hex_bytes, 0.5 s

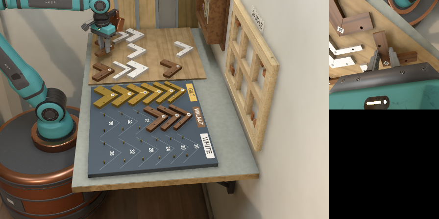R -266 888 1551, 0 100 0, -79 0 61, 27. Camera 946, 0 62 78, 100 0 0

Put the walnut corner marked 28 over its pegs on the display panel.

AC335C77480A8057FFFFB
